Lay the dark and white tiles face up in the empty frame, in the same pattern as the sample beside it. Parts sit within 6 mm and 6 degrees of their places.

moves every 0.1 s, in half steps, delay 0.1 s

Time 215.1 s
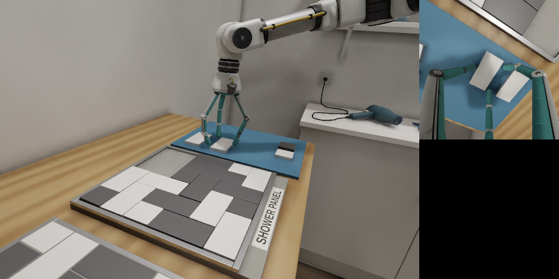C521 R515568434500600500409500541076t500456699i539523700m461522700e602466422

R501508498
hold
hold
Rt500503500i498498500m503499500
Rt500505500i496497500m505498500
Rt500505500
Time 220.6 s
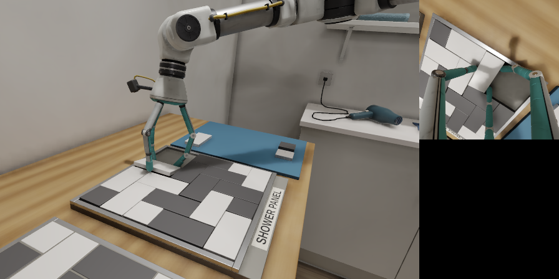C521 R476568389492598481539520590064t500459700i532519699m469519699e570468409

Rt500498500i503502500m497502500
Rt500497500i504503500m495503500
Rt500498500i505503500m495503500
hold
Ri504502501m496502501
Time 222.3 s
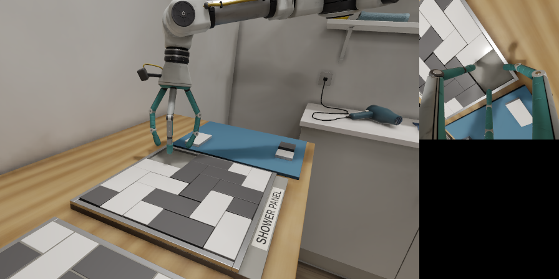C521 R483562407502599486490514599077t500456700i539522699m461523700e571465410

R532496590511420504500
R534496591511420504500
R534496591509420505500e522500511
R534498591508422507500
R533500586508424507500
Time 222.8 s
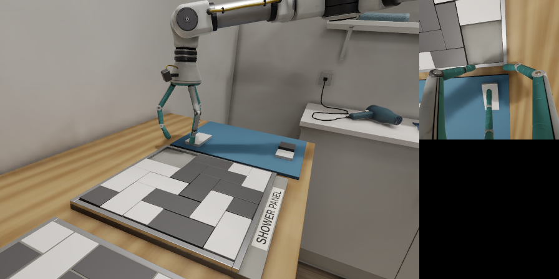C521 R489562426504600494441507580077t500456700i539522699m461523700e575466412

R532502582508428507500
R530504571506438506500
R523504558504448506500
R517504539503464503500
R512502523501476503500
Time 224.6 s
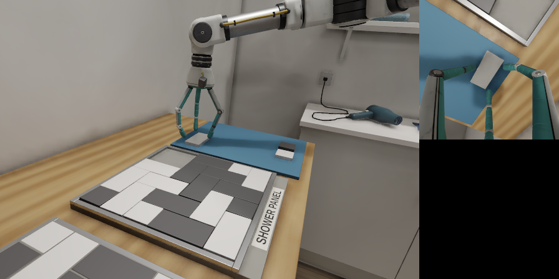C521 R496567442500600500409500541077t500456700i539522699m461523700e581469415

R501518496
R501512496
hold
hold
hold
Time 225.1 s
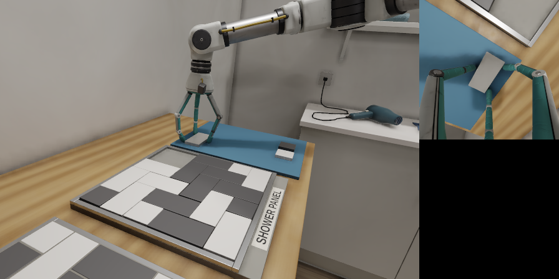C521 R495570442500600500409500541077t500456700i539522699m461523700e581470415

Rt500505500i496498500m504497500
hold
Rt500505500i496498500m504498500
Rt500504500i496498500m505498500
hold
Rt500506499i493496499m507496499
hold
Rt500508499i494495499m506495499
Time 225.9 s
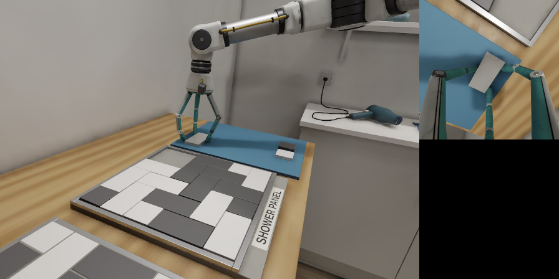C521 R495570442500600501409500541064t500461700i533520699m468520699e581470415

Rt500507499m504494499
Ri497494499
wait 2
R499488489498500499500e489494496
R497476476499500497500
R489462450498500493500m502494499
R480454420495500490500
R471458388494500486500
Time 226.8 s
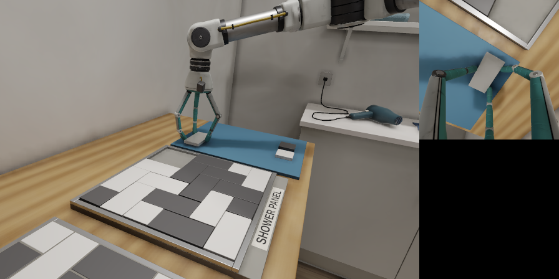C521 R495567438502600499409502541062t500461699i532519699m468519699e579468414

R465468367493498483500i498494500e436492465
R464480358492498480500e424496455
R463490360492498480500e422500448
R470498377493500483500e430504450
R476500398494500486500
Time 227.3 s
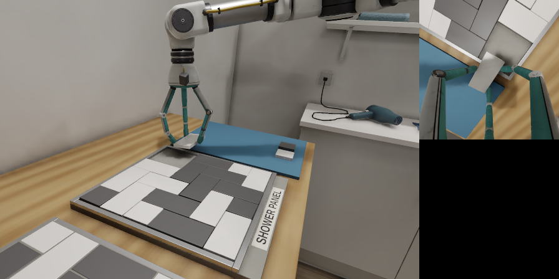C521 R488562414513599494409514540063t500461699i532519699m468519699e566466407

R485500428
R491498451496500492500
R496498473
hold
hold
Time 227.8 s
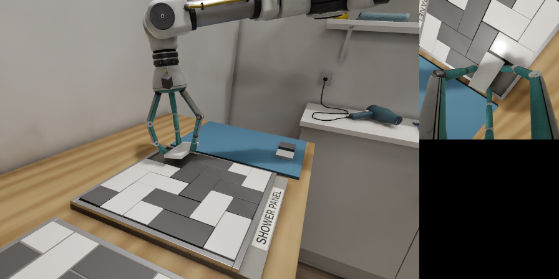C521 R486563402519598492411521539063t500461699i532519699m468519699e561467402

hold
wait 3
R501502498499500502500
R501510498
R503516499
R503520497
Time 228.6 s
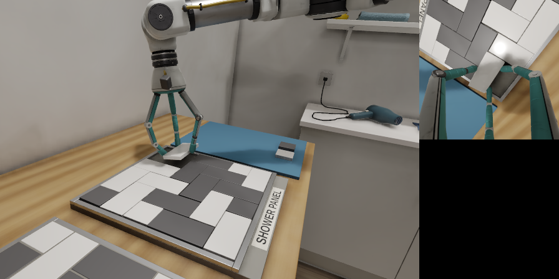C521 R485564402519598491410521539063t500461699i532519699m468519699e561468402

R503518497
R503514497
R501508498
R501504498t500506499i499496499m501496500
Rt500502500i500499500m500499500
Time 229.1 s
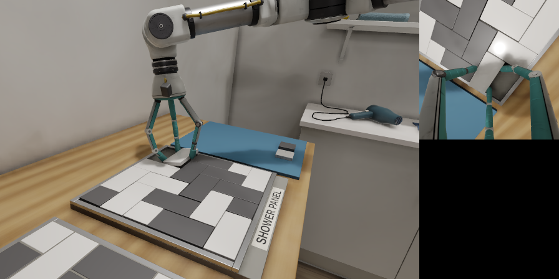C521 R485568402519598491410521539063t500461699i532519699m468519699e560470402

Rt500499500i501500500m499500500
Rt500499500i501501500m499501500
Rt500498500i502501500m498501500
Rt500498500i503501500m497501500
R503498497t500497500i504502500m496502500
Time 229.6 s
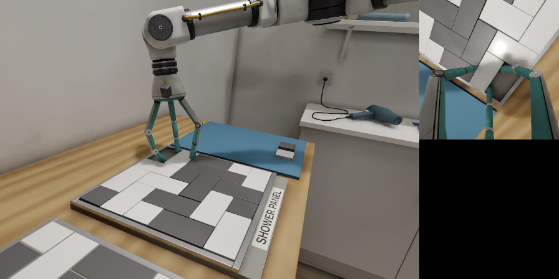C521 R485568402519598491410521539066t500459700i533520699m467520699e560470402

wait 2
Rm498501500
Rm498501500
hold
Ri501501500m497501500
hold
Ri502501500
Rm498501501
hold
R501496496t500503500i498498501m501499501
R501488496i496497500m503498500
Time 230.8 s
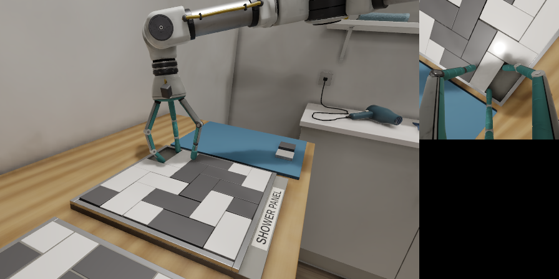C521 R485568402519598491410521539074t500457700i538522699m463521699e561470402

R505478497t500506499i492495499m507496499
R518468502501500503500t500506499i492496499m508495499
R539462508t500501500i501500500m500500501
R576468518502500507500t500498501m497502501
R610476529504500508500e622470579
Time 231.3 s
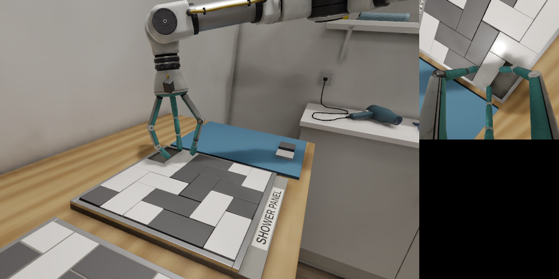C521 R488564403518598492410519539061t500463699i531518699m468518699e567467407

R641484537503500509500
R663490542505502510500
R675494544505502512500
R679496545505502512500
R679498545505500512500
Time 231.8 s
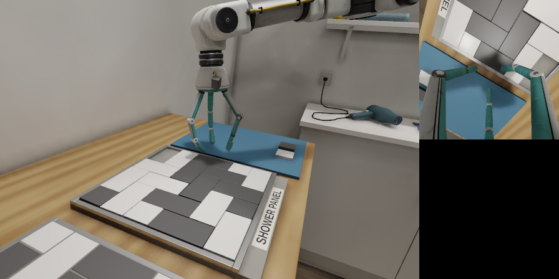C521 R515562411511599495409512540066t500461700i534519699m466520700e600463422

R679498543505500510500
R673502543505500510500
R664504540505500510500
R640506535504502508500
R615506527504500506500
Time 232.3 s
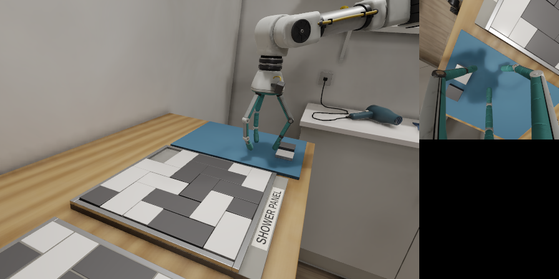C521 R548563420503600499409503541066t500461700i534519699m466520700e638464423

R581504518
R553502511501500503500
R528500505
hold
R504498499
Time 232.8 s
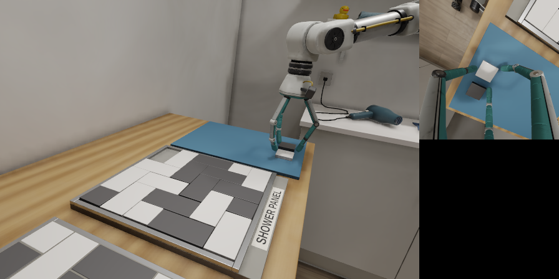C521 R561564424500600500409500541066t500461700i534519699m466520700e650464421

hold
hold
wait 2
R504506495
R504516495
R504526493
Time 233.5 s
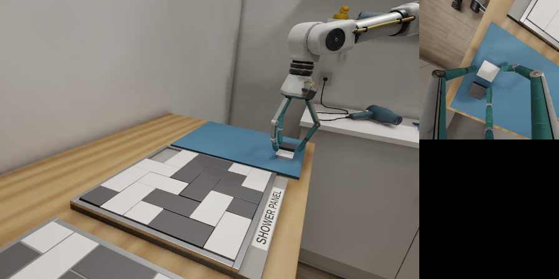C521 R562565424500600500409500541066t500461700i534519699m466520700e650464421

R504530495
R502526494
R501518496
hold
hold
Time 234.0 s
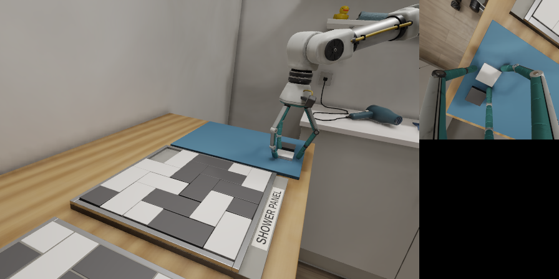C521 R562569423500600500409500541066t500461700i534519699m466520700e648465421

hold
Rt500503500i498499500m503498500
Rt500505500i496498500m504497500
Rt500505500m504497500
Rt500506500i496498500m505497500
Ri496498500m505498500
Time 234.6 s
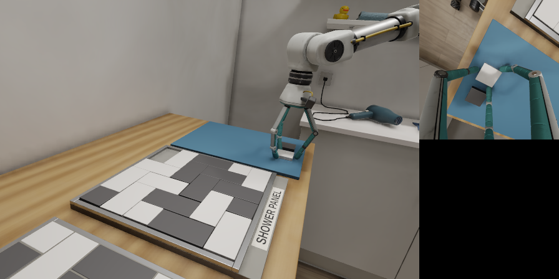C521 R562570423500600500409500541056t500467700i531517699m470517700e648465421

Ri496498500m504498500
Rt500503499i496498499m505497499
Rt500508498i490495498m510494498
Rt500509498i489494498m512493497
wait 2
R493488496500504500500
R481476494502510501500i489494497
R455462490503524503500
R429456486504538506500
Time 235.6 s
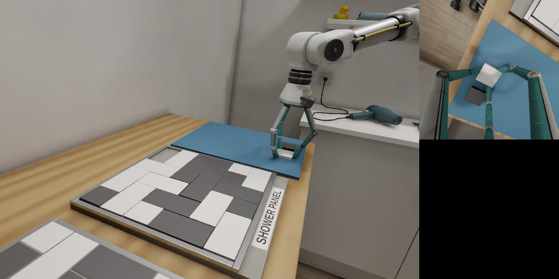C521 R561568423500600500410500544051t500470699i529516699m471516699e647465421

R399458480506554508500
R380468476506566508500e400494518
R364478473508574509500t500506499i490495498m512496498e377492515
R358488471510578509500
R356492472511578510500
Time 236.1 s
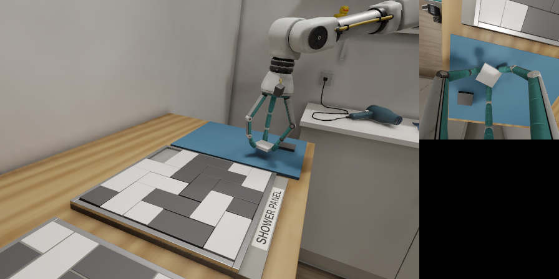C521 R540562420496600505433494574051t500470699i529516699m471516699e628464424

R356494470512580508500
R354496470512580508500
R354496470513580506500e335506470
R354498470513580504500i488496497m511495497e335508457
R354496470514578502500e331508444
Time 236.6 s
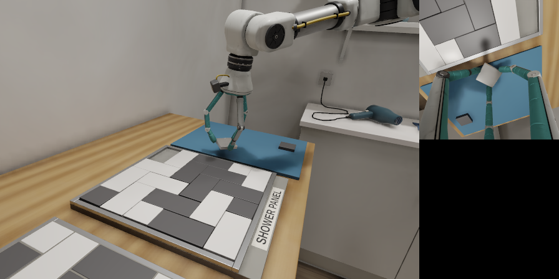C521 R512562416498599514480485597051t500470699i529516699m472516700e597465421

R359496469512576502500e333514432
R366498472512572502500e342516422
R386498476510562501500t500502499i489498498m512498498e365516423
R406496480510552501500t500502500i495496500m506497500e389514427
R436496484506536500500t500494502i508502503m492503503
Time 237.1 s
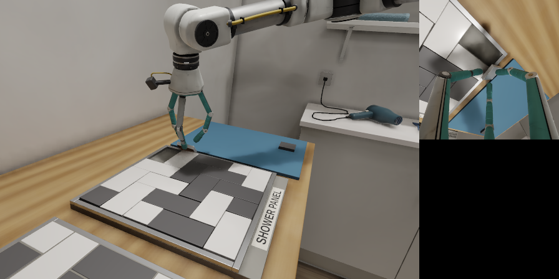C521 R486562412507598521526478594033t500476698i518513697m482512697e568467408

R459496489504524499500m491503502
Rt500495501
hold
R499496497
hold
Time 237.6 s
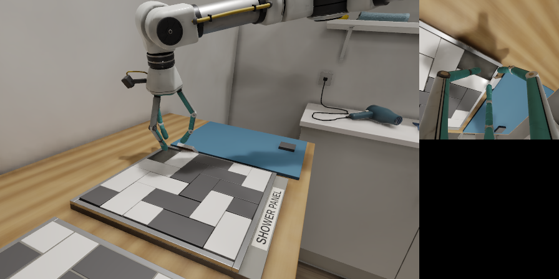C521 R480562411510597522539476589048t500470700i526515700m474515699e561468403

hold
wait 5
R513484500t500497500i502502500m497501500
R527470502497500501500t500491500i507505500m493504500
R558454508492500504500i508505500m493504500
R592444515487500506500
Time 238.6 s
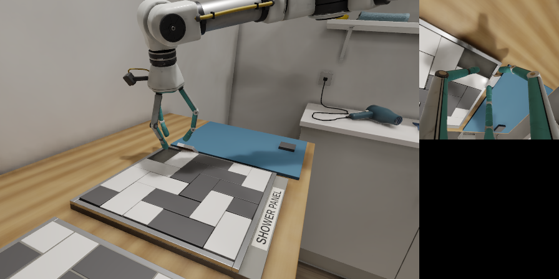C521 R482559412509597521539477589061t500462700i532519700m468518699e565466406

R627446522481500507500i502501500
R651452526479500508500t500499500m499501500e668476586
R662466527476500509500e684484576
R660480524476500509500e680490560
R641488520479500508500
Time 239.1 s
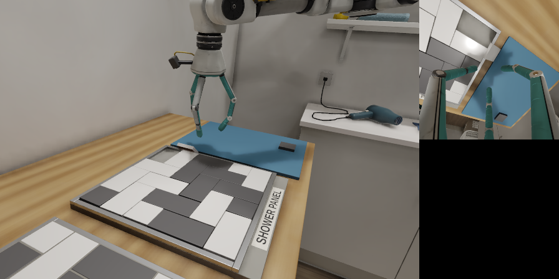C521 R509551416503600508540491591066t500461700i534520700m466520699e597462421

R615494516484502505500
R581496509489500503500
R553498505493500502500
R529496501496500501500
hold
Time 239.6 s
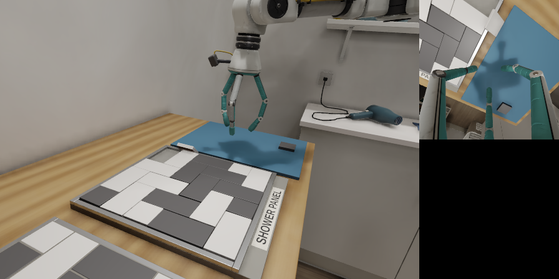C521 R525551418500600500540500592066t500461700i534520700m466520699e615462424

hold
hold
hold
R501498496
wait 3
R491486495t500497500i502501500m497501500
R475474492t500495500i504502500m495503500
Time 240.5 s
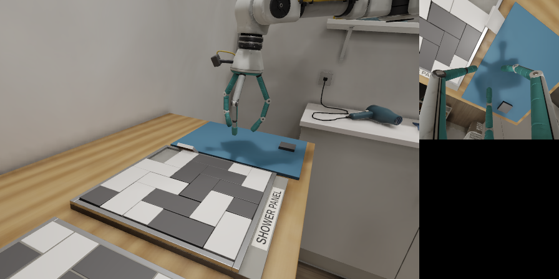C521 R525551418500600500540500592067t500460700i534520700m466520699e615462424

R446462485i504502500
R421458477
R406464472
R409472471
R428482477
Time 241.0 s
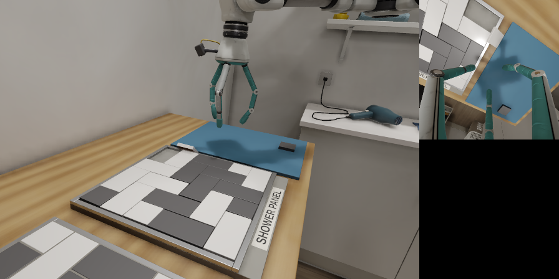C521 R511545415500600500540500592075t500456700i538522700m461522699e602461422

R451488482e453494489
R474492490e475496494
Re489496496
hold
hold
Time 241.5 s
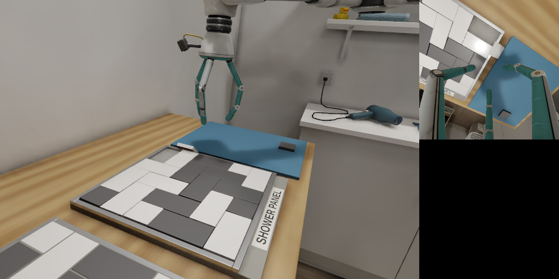C521 R505543413500600500540500592075t500456700i538522700m461522699e596460421

hold
hold
hold
hold
hold
hold
hold
hold
R501498496
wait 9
R500498500497500501500t500501500i499500500
R497498503492500504500t500505499i494496499m506496499
R489500513478500510500t500502500i498499500m502499500
R482506524466500514500t500502500i498498500m503498500
